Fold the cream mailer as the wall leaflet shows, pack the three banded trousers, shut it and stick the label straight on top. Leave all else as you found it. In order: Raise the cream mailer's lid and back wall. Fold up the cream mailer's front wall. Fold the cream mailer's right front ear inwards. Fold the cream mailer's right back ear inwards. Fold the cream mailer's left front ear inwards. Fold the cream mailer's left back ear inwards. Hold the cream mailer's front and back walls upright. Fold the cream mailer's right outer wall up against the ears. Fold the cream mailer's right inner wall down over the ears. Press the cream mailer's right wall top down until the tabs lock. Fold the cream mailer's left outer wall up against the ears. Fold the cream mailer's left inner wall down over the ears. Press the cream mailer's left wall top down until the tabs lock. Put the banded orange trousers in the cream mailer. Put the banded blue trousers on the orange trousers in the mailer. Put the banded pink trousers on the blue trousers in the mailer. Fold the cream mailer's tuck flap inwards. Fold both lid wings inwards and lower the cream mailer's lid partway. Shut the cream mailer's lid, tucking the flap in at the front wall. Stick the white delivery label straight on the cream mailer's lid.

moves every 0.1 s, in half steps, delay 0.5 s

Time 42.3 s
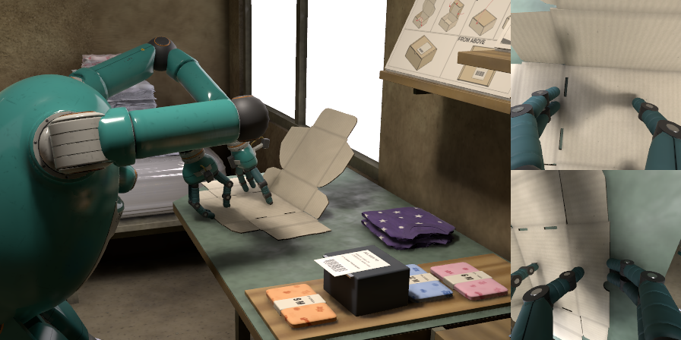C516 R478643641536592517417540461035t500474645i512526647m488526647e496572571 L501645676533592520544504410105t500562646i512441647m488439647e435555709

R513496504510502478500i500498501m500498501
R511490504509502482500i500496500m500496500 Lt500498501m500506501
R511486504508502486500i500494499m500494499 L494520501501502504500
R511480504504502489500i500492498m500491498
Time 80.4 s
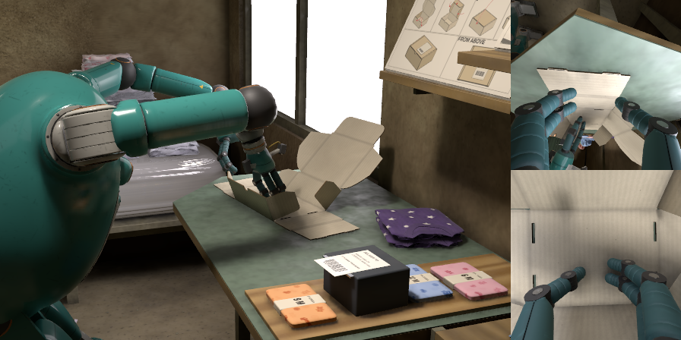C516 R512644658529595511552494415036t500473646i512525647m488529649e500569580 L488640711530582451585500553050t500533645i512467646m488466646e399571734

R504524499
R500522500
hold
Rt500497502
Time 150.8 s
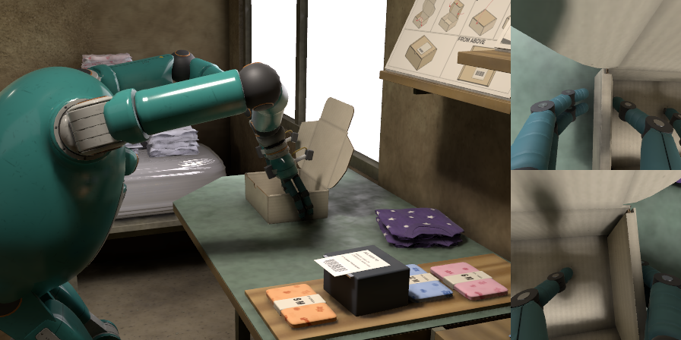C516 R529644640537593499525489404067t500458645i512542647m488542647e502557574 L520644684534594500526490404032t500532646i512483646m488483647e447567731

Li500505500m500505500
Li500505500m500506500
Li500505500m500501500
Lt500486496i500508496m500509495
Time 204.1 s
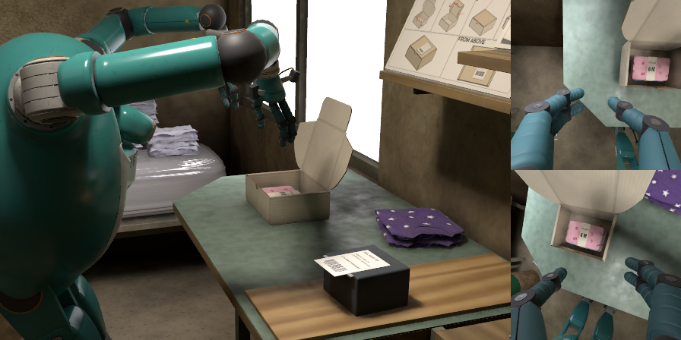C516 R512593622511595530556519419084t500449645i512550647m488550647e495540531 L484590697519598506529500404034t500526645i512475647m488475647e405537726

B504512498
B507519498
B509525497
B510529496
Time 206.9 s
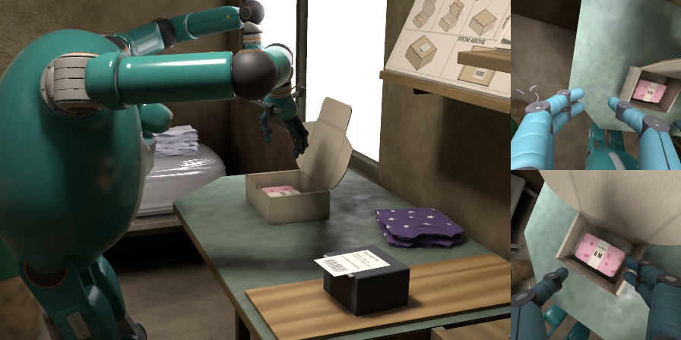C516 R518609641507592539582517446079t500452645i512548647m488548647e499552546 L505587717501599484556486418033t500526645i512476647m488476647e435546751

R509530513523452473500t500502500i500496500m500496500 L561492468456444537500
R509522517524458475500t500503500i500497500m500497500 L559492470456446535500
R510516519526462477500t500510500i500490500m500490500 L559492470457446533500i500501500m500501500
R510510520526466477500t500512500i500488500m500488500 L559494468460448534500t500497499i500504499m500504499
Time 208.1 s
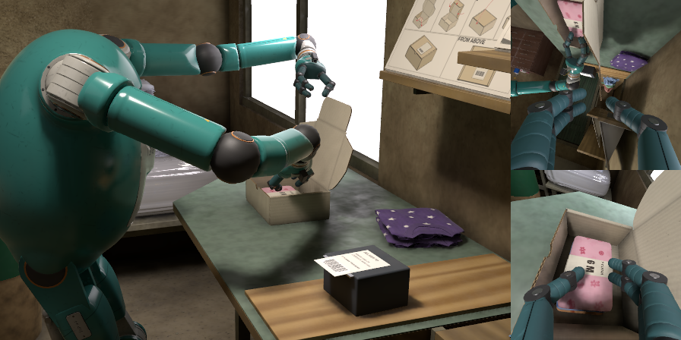C516 R522630646489566575587470538035t500474646i512527647m488526647e491584538 L545580694513541410593527526028t500523645i512478647m488478647e464562731

Rt500499500
R498506500 L500504492
R498516500500498500500t500499500 L503512475
R498526498 L507518462
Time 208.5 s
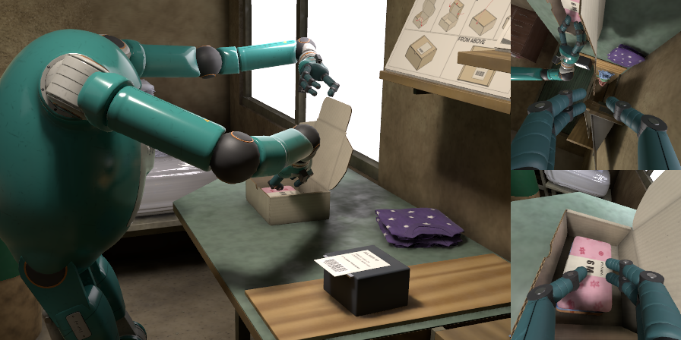C516 R522630646490566575587470538024t500480645i512520646m488521646e491584538 L546580693515539409592529528028t500523645i512478647m488478647e464563731

R498528498 L506518458
R498522498 L507516460
L507518462500498500500
Rt500498501 L505514471t500496500i500505500m500505500
L502506487
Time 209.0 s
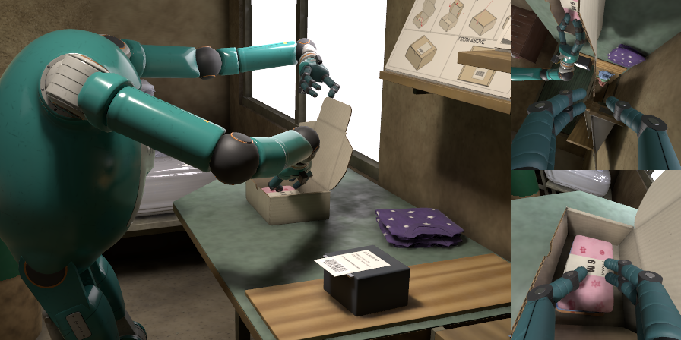C516 R521632646489566575587470539024t500479645i512520647m488521646e491586539 L546581690515539409592529528028t500523645i512478647m488478647e464565730

Lt500496500i500505500m500505500
Rt500497502 Lt500496500i500505500m500505500
Rt500496502 L500500500t500496500i500505500m500505500
Lt500496500i500505500m500505500
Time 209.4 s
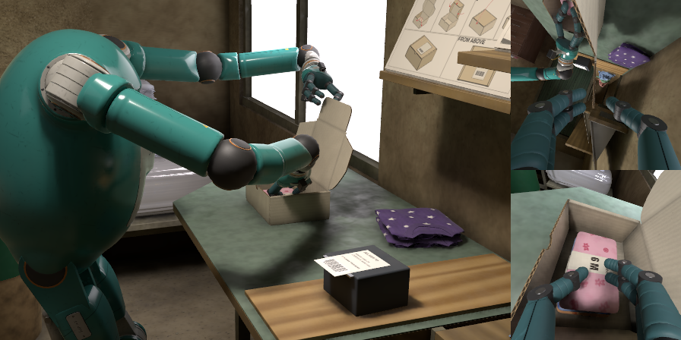C516 R521636646489565575587470539022t500481645i512520647m488521646e490588539 L548585681516539409591529528028t500523645i512478647m488478647e464568730

Lt500496500i500505500m500506500
R500506500t500495501 Lt500496500i500505500m500506500
Lt500496501i500505500m500506500
Lt500496501i500506500m500506500
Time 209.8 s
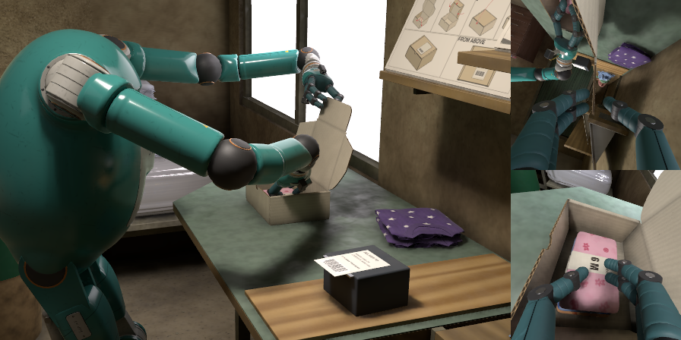C516 R521636646489565575587470539022t500481645i512520647m488521646e490588539 L548585680516539409591529528017t500518645i512484647m488484647e464568730

Lt500495500i500505500
Lt500494500
Rt500495501 L491498498506500489500t500490495i500507496m500508496
L476494492512500465500t500481489i500515492m500515492
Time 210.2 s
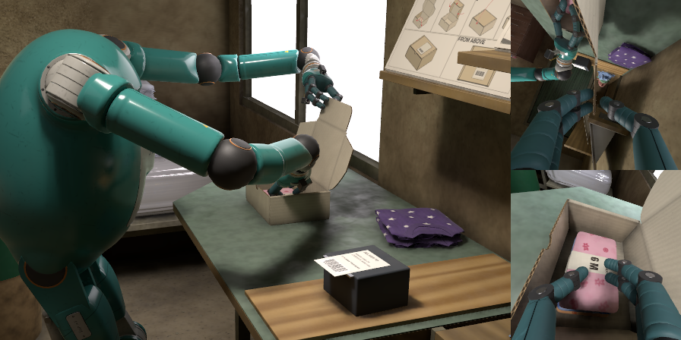C516 R521636646489565575587470539023t500480645i512520647m488521646e490588539 L548585680516539409591529528005t500513645i512491647m488491647e464568730

L461492489516500448500t500475484i500521488m500521488
Rt500495502 L448494485519500437500
L442498485521500431500i500521488m500519490
L435504482523500426500
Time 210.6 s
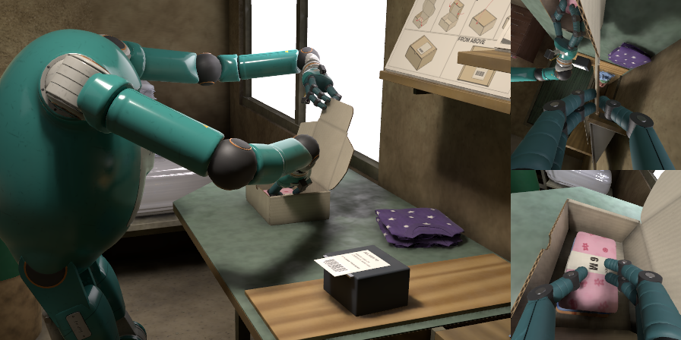C516 R521636646489565575587470539024t500480645i512520647m488521646e490588539 L548585680517539409592528529000t500510647i512493648m488493648e463568731

L433512480524498424500t500475485i500522488m500517491
L431522481524500424500
L431532483524502424500
L438540483524500424500
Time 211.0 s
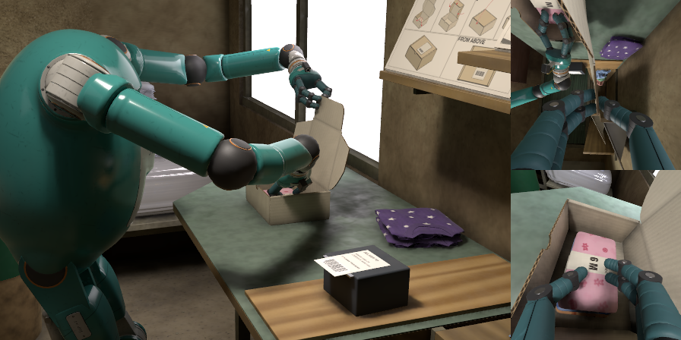C516 R521636646489565575587470539024t500479645i512520647m488521646e490588539 L539584677533540415595485529000t500509645i512493647m488496646e445572745

L442546485524498424500
L448552485523500426500
L455558488523500430500
L479558496522500433500i500520490
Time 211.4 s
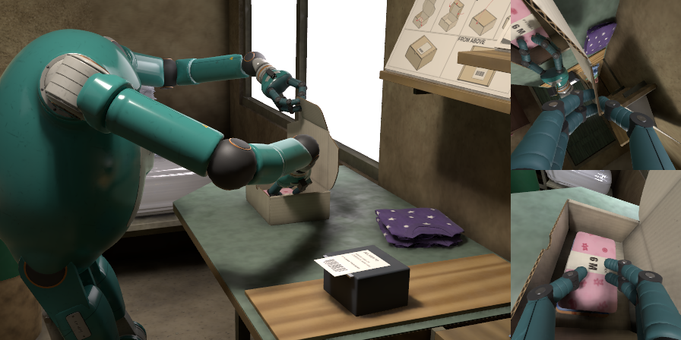C516 R521636646489565575587470539024t500479646i512520647m488521646e490588539 L524585673553530421570432522000t500509645i512493646m488497646e424578752

L505552505522500433500
L531540514518498444500
Rt500496501 L557524522511498461500
L566512524506498477500i500517491m500520490
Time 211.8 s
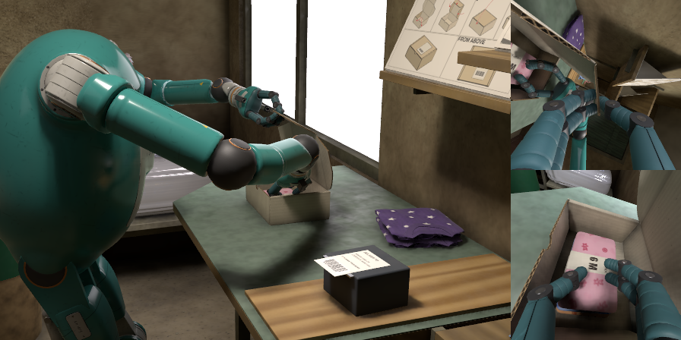C516 R521636646489565575587470539024t500479646i512520647m488521646e490588539 L512593669565509424523403507000t500509645i512495646m488497646e406600746

L559508521503498485500
L542508516502500491500
L520508510
L501500506496498513500
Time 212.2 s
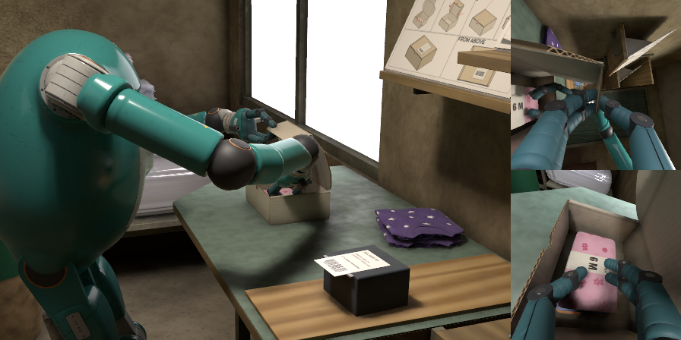C516 R521635646489565575587470539025t500479646i512520647m488521646e490588539 L514601669565490424477403493000t500510645i512497646m488495647e406623725

L490488500490498532500
Rt500496500 L485478499486500545500t500486493i500509495m500511495
L485472499485500550500t500501500i500501500m500500501
R499492494496500499500 L492470500486498545500t500502500i500499500m500498500
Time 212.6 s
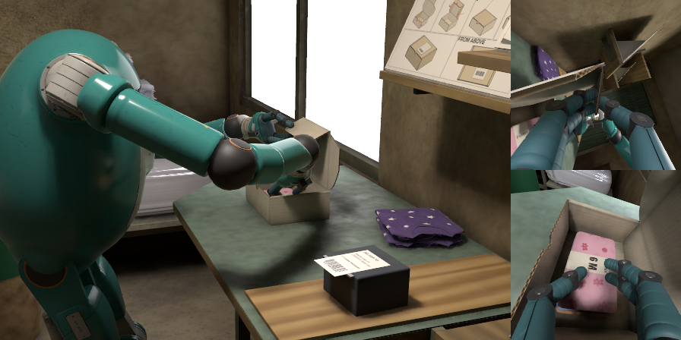C516 R521636646489565575587470539025t500478646i512520647m488521646e490588539 L524601672563485424466406490000t500509645i512496646m488495647e415624721

R497468484491500496500t500497501e511460484 L498472500489498537500t500502500i500498500m500497500
R501442471489502494500t500500501e515438473 L502478502492500524500t500502499i500497499m500495499
R506430458485504497500t500503500 L502486502t500506499i500490499m500490500
R510434445484506501500 L494494511500500500500t500514499i500483499m500485500
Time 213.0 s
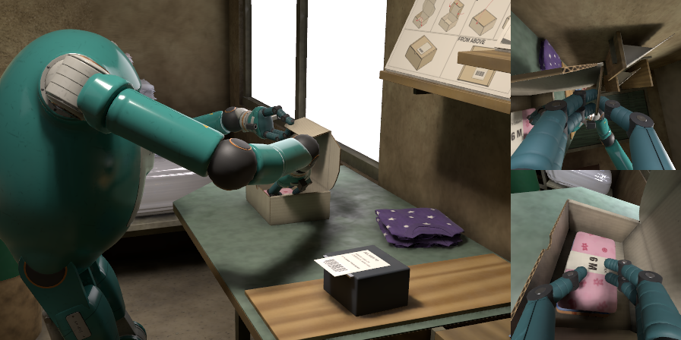C516 R521636646489565575587470539025t500478645i512520647m488521646e490588539 L522597672566496425490401497000t500510645i512495647m488495647e413613735

R517440438487510507500 L477494529502500491500t500513499i500486500m500488500
R521456439490514510500 L465498541504500487500t500506500i500492500
R520472447492514510500 L463500542504500487500t500499500
R515484462495510507500t500501500 L473500532504502489500
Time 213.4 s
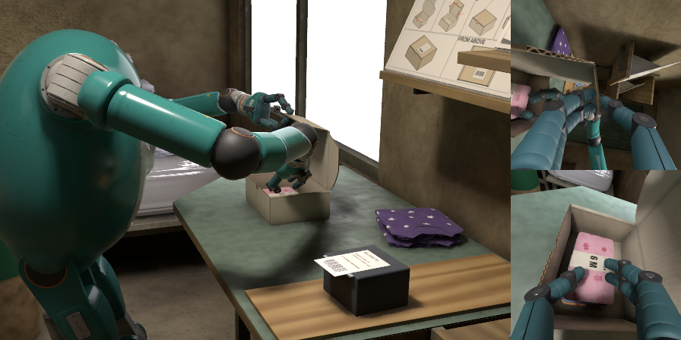C516 R521627641492571570587470540027t500476646i512520647m488521646e492576533 L521592672566506425513401504005t500514646i512492647m488491646e415602744

L489500514
R502500498
L500500500
hold
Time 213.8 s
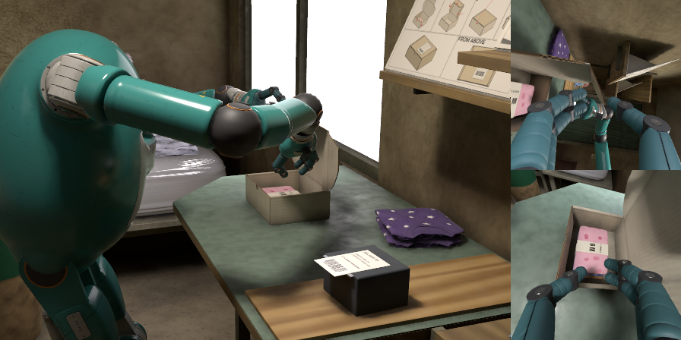C516 R525615628494576564591478534025t500478646i512520647m488521646e491567525 L516591679566503425507400502031t500526645i512478646m488479646e406605743

R505496485496504501500t500499500i500501500 L502500512512508488500
R514486459494508503500 L506500531532526463500
R528470442491512506500t500498500i500502500m500501500 L508500543545540449500
R541452437485516507500 L510498543552546443500
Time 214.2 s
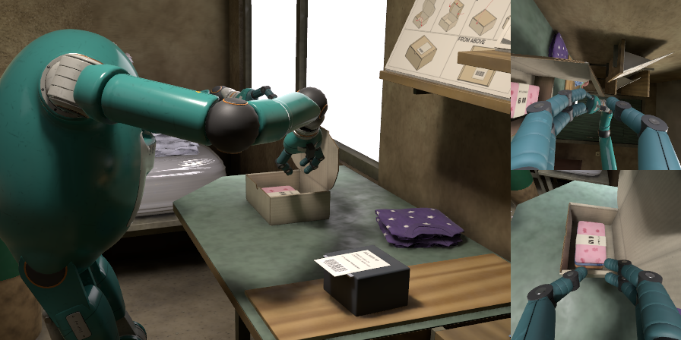C516 R526614625495577563593480532024t500479646i512520647m488521646e491566524 L513591681566502425503400501028t500523645i512478646m488478646e404606742

R560444460483514505500 L510496543556546442500
R577448499484506501500m500501500 L508496541560544444500
R578458526487500498500 L509498537563542445500
R569470530491500496500 L510496533566538449500
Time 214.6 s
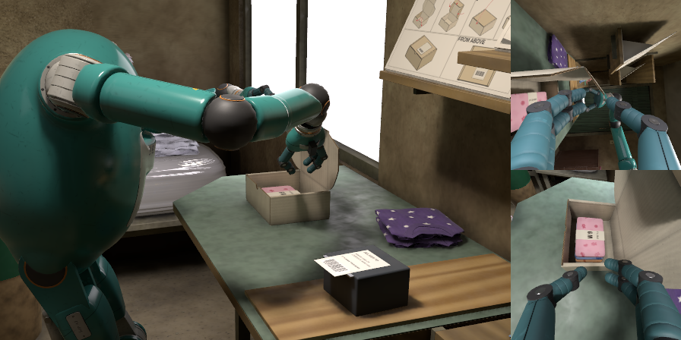C516 R530610617497580560595484527026t500478646i512521647m488521646e490563520 L514591687553504415479404482028t500523645i512478646m488478646e411608739

R547484522493500495500 L509496525571532454500
R520492508 L508496519576524459500
R502498502 L504498509579510465500
L502502500580492472500
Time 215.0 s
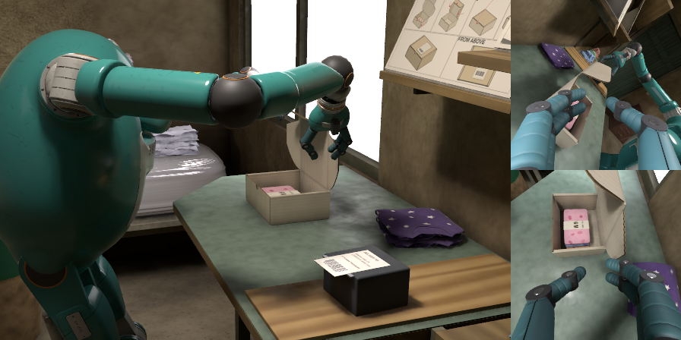C516 R545599614499586551597488523028t500477646i512522647m488522647e495555530 L516590696528528408433437460028t500523645i512478646m488478646e429598742

L501516485571474486500
L504538469550460505500e518472501
L506540468529462511500
L505520483511480506500
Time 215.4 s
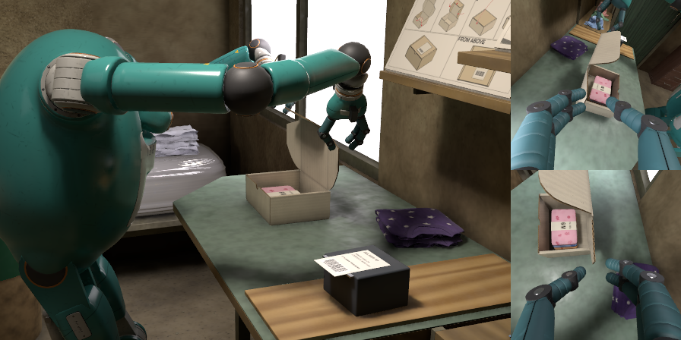C516 R551597617500587549596487523028t500477646i512522647m488522647e497553538 L517591701528566430413487453028t500523645i512478646m488478646e434584747

L501504496502494502500
hold
hold
R498508513500502502500 L509506492502506500500
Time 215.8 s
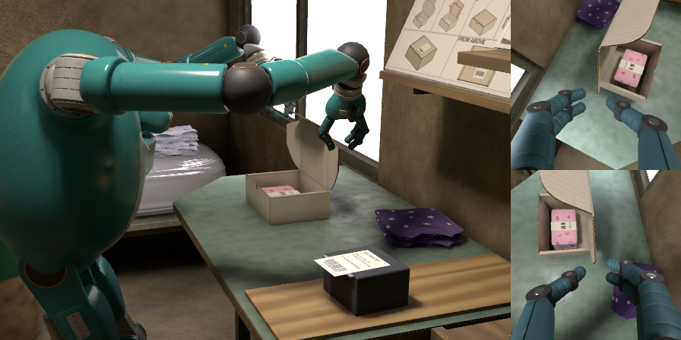C516 R551597617500587549596487523028t500477646i512522647m488522647e497553537 L518597697540587470426511434028t500523645i512478646m488478646e436577748

R497514527 L519514482502512498500
R496518533 L522518477
R494516534 L522518475
R493514528 L518512478500500500500
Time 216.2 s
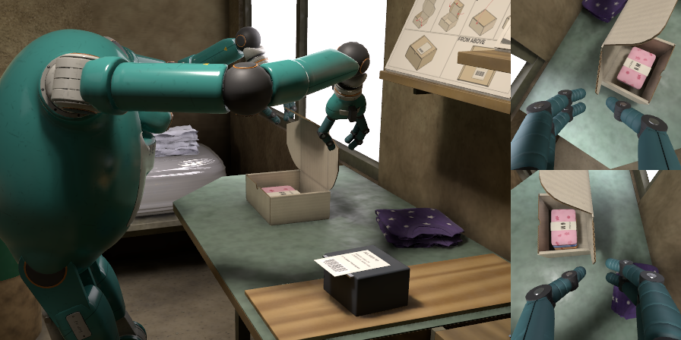C516 R551596617500587549596487523028t500477646i512522647m488522647e497553537 L518598696540587472427511432028t500523645i512478646m488478646e437577748

R496512519t500505500i500496500m500496500 L513510483t500497500i500503500m500504500
R498506511t500506500i500495500m500495500 L506506491t500496500i500504500m500505500
Ri500495500
Rt500506500i500495500m500495500 Lt500496500i500504500m500505500
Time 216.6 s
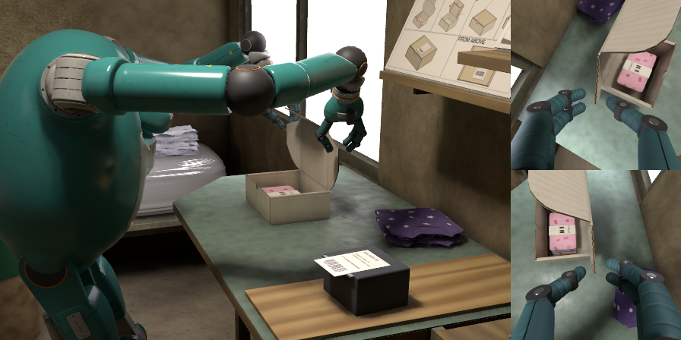C516 R550600624500587549597487522028t500477646i512522647m488522647e498555542 L523602691539587470424513436028t500523645i512478646m488478646e441579745

Rt500506500i500495500m500495500 Lt500496500i500504500m500505500
Rt500506500i500495500m500495500 Li500504500m500505500
Rt500506500i500495500m500495500 Lt500496500i500504500m500505500
Rt500506500i500495500m500495500 Lt500496500i500504500m500505500
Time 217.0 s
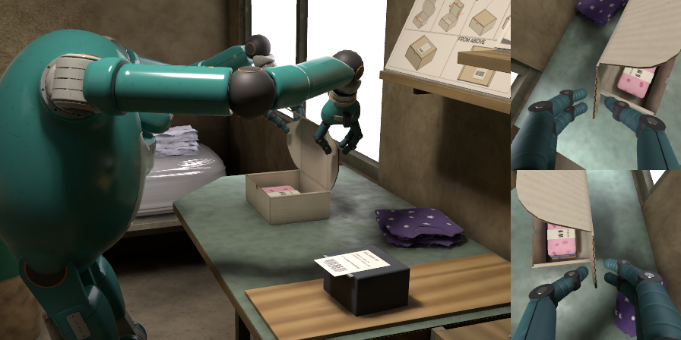C516 R549601626500587549597487522019t500482646i512518647m488518647e498555543 L525602689539587470424513436022t500520645i512481646m488482647e443580743

Rt500506500i500495500m500495500 Li500504500m500505500
Ri500494500m500495500 Lt500496500i500504500m500505500
Rt500502499i500499499m500499499 Lt500496501i500504501m500500499
Rt500511494i500492496m500493496 Li500504501m500499500
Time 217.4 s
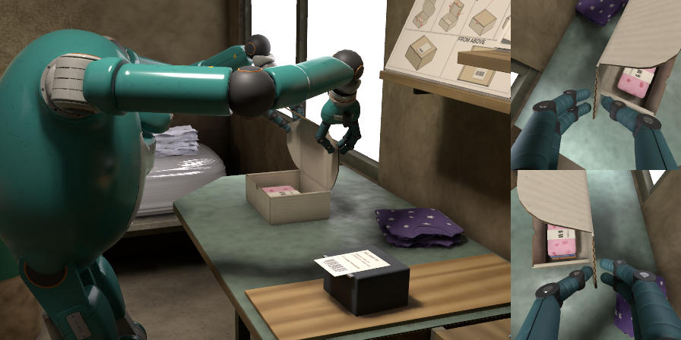C516 R549601626500587549597487522007t500489646i512512647m488513647e498555543 L525602689539587470424513436013t500516645i512485646m488487647e443580743

Rt500520488i500486492m500486493 Lt500496500i500505500
Rt500526484i500480490m500480490 Lt500499499i500502499m500501500
L500500500t500490495i500508496m500508497
Lt500482490i500515492m500515493
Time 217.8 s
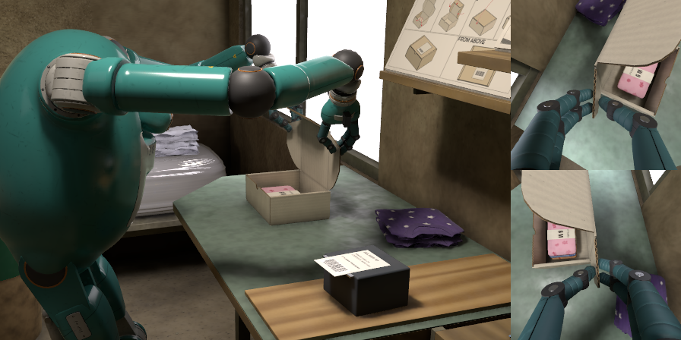C516 R549601626500587549597487522000t500492647i512509647m488509647e498555543 L525602689539587471424513436004t500511645i512489647m488491647e443580743

R500500500500502500500 Lt500476485i500520489m500519490
R496500499500514500500e497488486 L498500498498492502500t500477486i500519490
R489500498500528500500 L495500495497482505500t500478487
R481500497500542500500 L490498490491470508500
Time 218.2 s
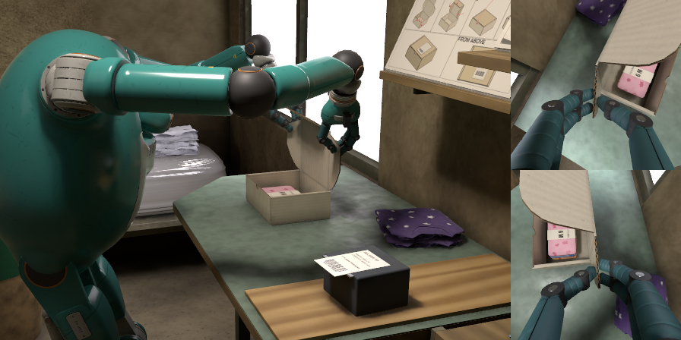C516 R549601626500587549597487522000t500494645i512508646m488508646e498555543 L525602689539587470424513436000t500509645i512492647m488491646e443580743

R475502499499554504500 L487500486488462510500
R472502501502558512500 L485502485483458509500
R468502504508556519500 L482502483481458508500
R464504505514554520500 L482504479478458502500e485530497
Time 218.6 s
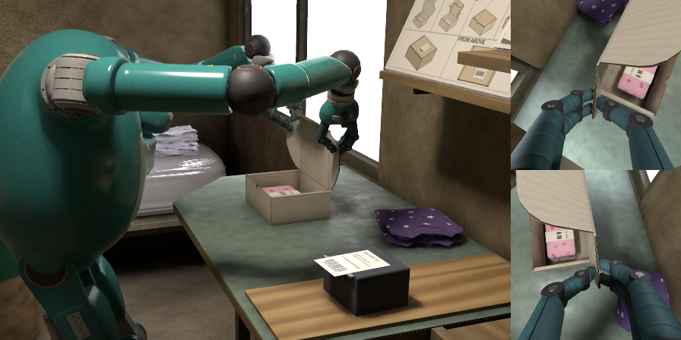C516 R548601626506587549598487512000t500494645i512508646m488509646e498553541 L524603689540588472428511431000t500507644i512493646m488493646e443580743

R463508507522552518500 L479508476477458494500
R461512508529550515500 L476510472473460489500
R461514510533550512500 L478514472473460485500
R466518513536546507500 L481518473472464481500
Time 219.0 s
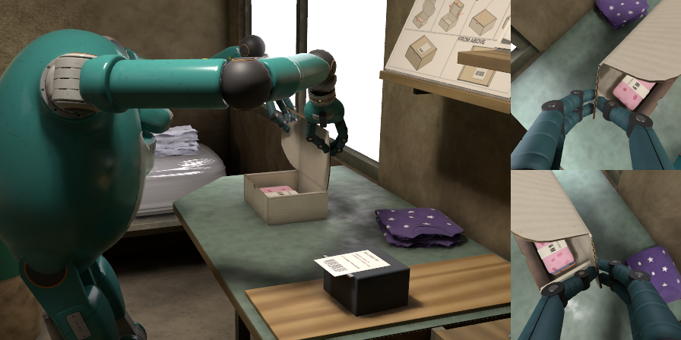C516 R543601626519587545596494471000t500495645i512507646m488510646e496550535 L521603686542587475452498412000t500507644i512493646m488492646e442582743

R470520514540542505500 L483520475471468477500
R472518515541538502500 L488518478473470477500i500517492m500517492
R476516513540532498500i500484492 L490518480475474476500
R480518510537522493500 L488520482479484474500
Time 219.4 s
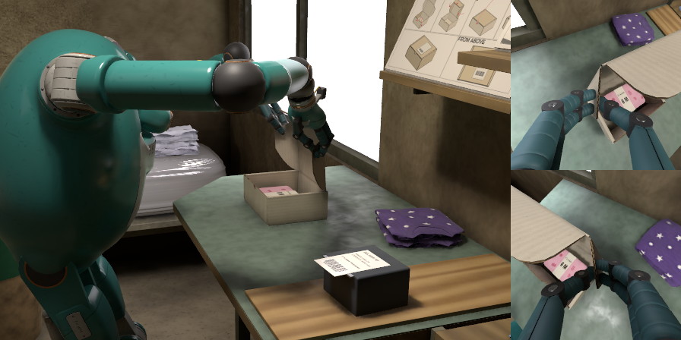C516 R534603627531578554575515435000t500494645i512507646m488509645e493551527 L516604680559577474483481403000t500508645i512494645m488493645e435591743

R481520506532510486500 L485522485486494470500
R478524500528498476500 L479528488494504467500t500474484i500515493
R475528497527490470500e433616468 L476534490497512464500
R475532495523484473500e415626473 L474538491498518468500e392532476
